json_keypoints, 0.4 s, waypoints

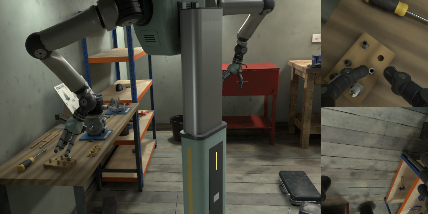R 94 -634 202, 26 5 -96, 62 76 21, 117, tips 0 -68 145, 23 67 147, 0 67 147, -23 67 147. L 393 390 84, 33 48 -81, 82 -58 -1, 19, tips 0 21 145, 23 -100 132, 0 -15 146, -23 -102 130. Base. Camera -784 1033 596, 64 -72 -27, -76 -65 -5
{"right": {"points": [62.6, -640.4, 317.6, 52.0, -686.4, 187.7, 136.6, -582.2, 216.4], "thumb": [0.0, -68.3, 145.1], "index": [23.0, 66.6, 147.1], "middle": [0.0, 66.7, 146.7], "ring": [-23.0, 67.1, 146.8]}, "left": {"points": [353.5, 333.1, 182.1, 409.3, 379.2, 84.4, 377.7, 401.6, 84.6], "thumb": [0.0, 21.1, 144.7], "index": [23.0, -99.7, 131.7], "middle": [0.0, -15.3, 146.2], "ring": [-23.0, -102.1, 129.7]}, "base": [0.0, 0.0, 0.000]}

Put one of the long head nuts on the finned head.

{"right": {"points": [62.5, -640.3, 317.6, 51.9, -686.5, 187.7, 136.8, -582.0, 216.5], "thumb": [0.0, -69.2, 145.1], "index": [23.0, 65.9, 147.2], "middle": [0.0, 66.5, 147.1], "ring": [-23.0, 66.2, 146.8]}, "left": {"points": [342.3, 346.8, 157.0, 404.2, 383.8, 59.5, 379.2, 408.9, 59.6], "thumb": [0.0, 19.4, 144.5], "index": [23.0, -102.9, 128.5], "middle": [0.0, -15.0, 146.1]}}
